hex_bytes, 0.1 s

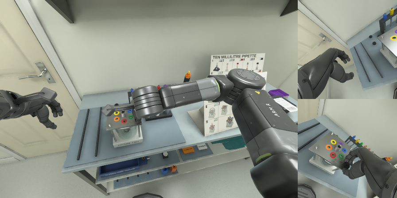R -43 404 308, -1 100 -1, -24 0 97, 18, tips 15 31 124, 24 64 125, 6 65 125, -10 43 56, -22 42 51. L -335 347 259, 0 100 0, 30 0 -95, 40, tips 15 -19 125, 24 -74 126, 6 -75 126, -10 -40 66, -21 -39 59. Base. Head -13 41. Camera 1403, 1 68 73, 100 -1 0

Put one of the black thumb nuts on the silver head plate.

800800800806801A98F6380080080080080080080080080080080080080080080080080080080080080093A800800800800800800800800800800800800800800800800800800800800
